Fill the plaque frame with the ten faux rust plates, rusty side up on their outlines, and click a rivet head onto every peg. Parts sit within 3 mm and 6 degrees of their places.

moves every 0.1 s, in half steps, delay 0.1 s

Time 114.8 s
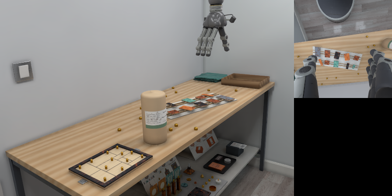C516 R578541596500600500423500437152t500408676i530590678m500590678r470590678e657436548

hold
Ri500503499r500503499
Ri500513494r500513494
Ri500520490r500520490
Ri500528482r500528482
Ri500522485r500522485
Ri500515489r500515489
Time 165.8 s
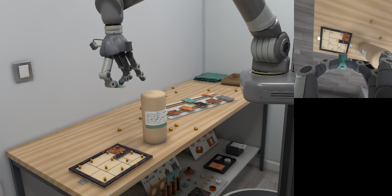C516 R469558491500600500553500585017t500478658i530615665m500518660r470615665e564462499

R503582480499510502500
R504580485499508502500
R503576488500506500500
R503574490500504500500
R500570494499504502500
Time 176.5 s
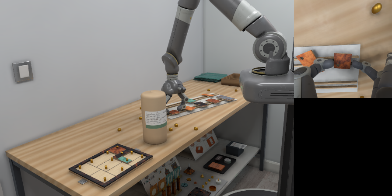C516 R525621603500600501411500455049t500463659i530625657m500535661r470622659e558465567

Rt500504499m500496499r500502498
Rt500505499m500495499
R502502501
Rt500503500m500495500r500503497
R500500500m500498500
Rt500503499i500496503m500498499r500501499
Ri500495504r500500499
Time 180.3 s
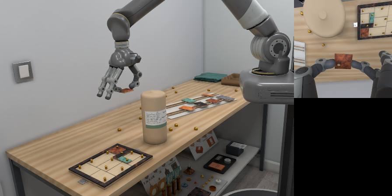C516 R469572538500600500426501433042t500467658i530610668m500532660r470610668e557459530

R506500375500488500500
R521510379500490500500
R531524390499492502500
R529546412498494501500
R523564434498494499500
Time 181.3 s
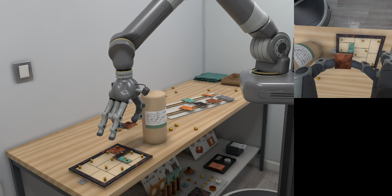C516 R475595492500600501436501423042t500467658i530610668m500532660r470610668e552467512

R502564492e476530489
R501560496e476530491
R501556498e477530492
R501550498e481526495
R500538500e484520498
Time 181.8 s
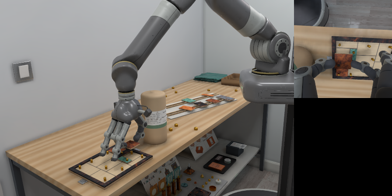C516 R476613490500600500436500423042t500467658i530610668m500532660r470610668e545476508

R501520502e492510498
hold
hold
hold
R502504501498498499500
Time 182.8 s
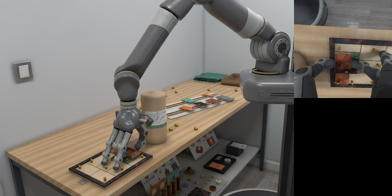C516 R476620490499600499436499423042t500467658i530610668m500532660r470610668e543479508

hold
hold
hold
R500498500t500501500m500498499
R500496500t500499500m500499500
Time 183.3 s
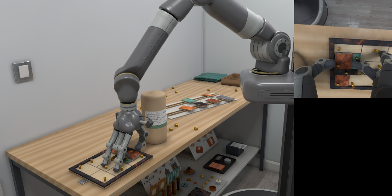C516 R476621490500600499436499423042t500467658i530610668m500532660r470610668e542480508

Rt500498500m500502500
Rt500497500m500503501
Rt500496500i500503498r500503498
Ri500509494m500502500r500509494
Rt500498500i500511492r500511492
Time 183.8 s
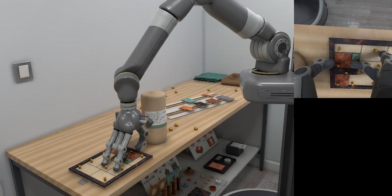C516 R476621490500600499436499423047t500464658i530612667m500534661r470611667e542480508

R499498502i500510493r500510492
R499488502i500506495r500506494
R500472500
R502450501i500501499r500505496
R501428502i500503498r500505496
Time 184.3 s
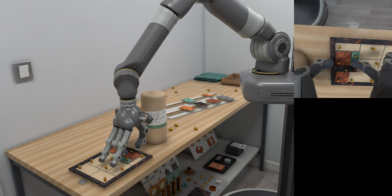C516 R476616490500600499436499423049t500463658i530622659m500535661r470619662e543478509

R503402505
R504384507i500502498r500503497
R507374512
R509374519
R514378531
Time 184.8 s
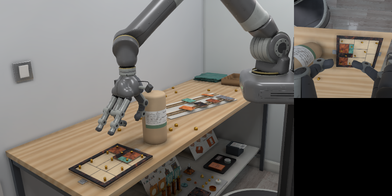C516 R478587493499600499436498423049t500463658i530625657m500535661r470624657e555463513

R521382543
R535400562
R546424581
R553456600e563464534
R559484610
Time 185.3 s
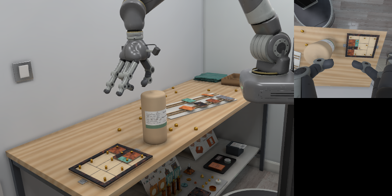C516 R488560512499600499436498423049t500463658i530625657m500535661r470625657e577447525

R562500613
R563502615
R562500613502498499500
R562500613
R562500613
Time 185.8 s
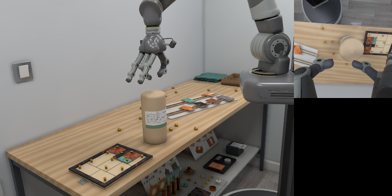C516 R503560540499600499437498422049t500463658i530625657m500535661r470625657e588442533

R562500613
R562500613
R560500612
R560500612
R560500612
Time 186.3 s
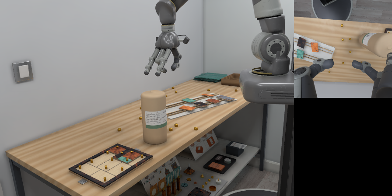C516 R521560571499600499437498422049t500463658i530625657m500535661r470625657e599439539

R560500612
R560502610
R556516605502500499500
R552532596
R541556576
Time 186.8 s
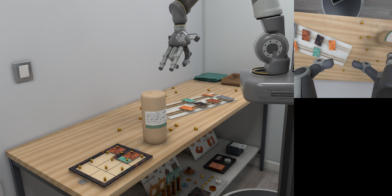C516 R537562602499600499437499422049t500463658i530625657m500535661r470625657e599440544

R529572554
R519580536502500499500
R514582525e442524529
R510578517
R507576512
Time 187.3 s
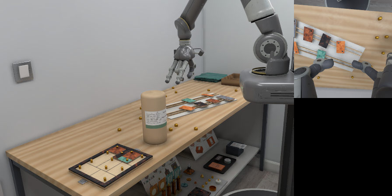C516 R544582614500600500437500422049t500463658i530625657m500535661r470625657e585445554

R506572508
R505568505
R501564504
R501562502
R500558500
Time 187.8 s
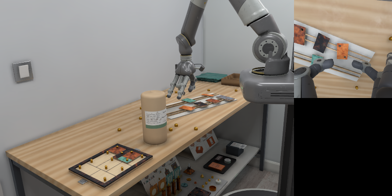C516 R545602616500600500437500422049t500463658i530625657m500535661r470625657e573453563

R502554501
R502548501
R500538500e480522519
R500520500
hold
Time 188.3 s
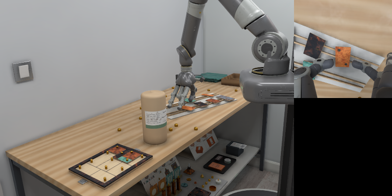C516 R545615616500600500437500422049t500463658i530625657m500535661r470625657e567460571

hold
hold
hold
R500506500500498500500
R500512500
R500518500
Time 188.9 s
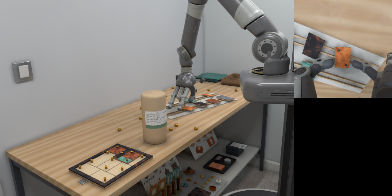C516 R545616616500600500438500421049t500463658i530625657m500535661r470625657e566461572

R500520500
R500518500
R500514500
R500510500
R500506500
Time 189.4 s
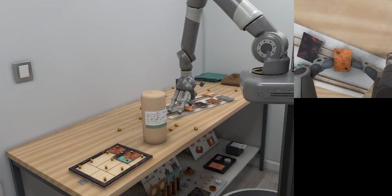C516 R545621616500600500438500421049t500463658i530625657m500535661r470625657e564464575

hold
hold
Rt500504500m500496500
R500500500t500505500m500495500
hold
Rm500494500
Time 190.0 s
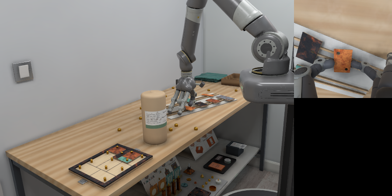C516 R545621616500600500438500421043t500466658i530625657m500532661r470625657e564464575

Rt500503499m500498499
R500502500i500496503m500497499r500496503
R500502500i500494505r500494505
Ri500493505r500494505
Ri500495504r500495504
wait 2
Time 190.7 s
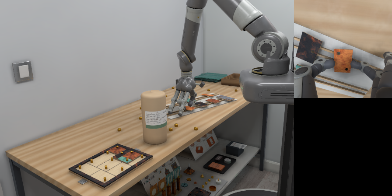C516 R545621617500600500438500421042t500466658i530617663m500531660r470618662e564464575

R500500500t500504499i500497502m500497499r500497502
R500498500i500496503r500496503
R500496500i500495504m500496499r500495504
R500496500i500496503
R500490500
R500484500i500498501r500497502
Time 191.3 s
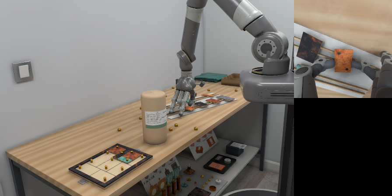C516 R545620616500600500438500421042t500467658i530612667m500532661r470613667e564464575

R497472497
R491462493
R472446480
R450438463500500500500
R428440447
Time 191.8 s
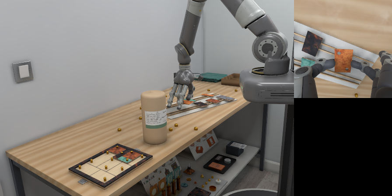C516 R541609613499600500438500421042t500467658i530610668m500532661r470610668e567458568

R412450436e488486430
R405460432e481496434
R402466429e481500443
R403466429500500500500e481502449
R403466429
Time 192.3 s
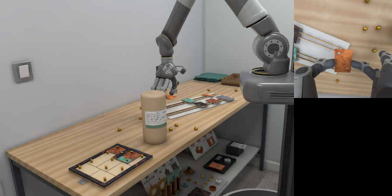C516 R516597595500600501438500422042t500467658i530610668m500532661r470610668e565455550

R404468427500498500500
R405472424500494500500
R409476416499490502500
R415482412499484502500
R421488405500478500500
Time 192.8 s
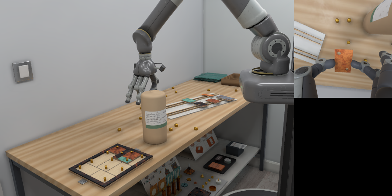C516 R490589574500600501443501418042t500467658i530610668m500532661r470610668e559457539

R426494400500472500500e475522462
R435502392498464501500e476524460
R443508391498460501500e477522464
R452514389500454500500
R458522384500450500500
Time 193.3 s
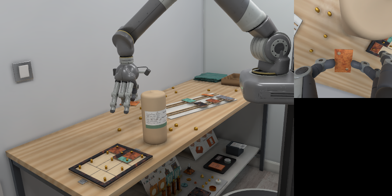C516 R472589545500600500472500404042t500467658i530610668m500532661r470610668e552463528

R467528381499446502500
R473530382499442502500
R477530383498440499500
R477532383498440499500e477538462
R477534383499440502500
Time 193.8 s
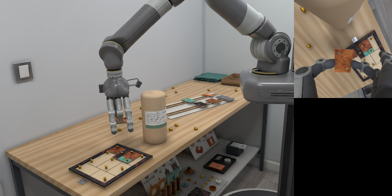C516 R463597512501600500526500403042t500467658i530610668m500532661r470610668e545472519

R479536384499442502500
R480538393498446499500
R482544408498452499500
R486550425498464501500
R490552445499474502500
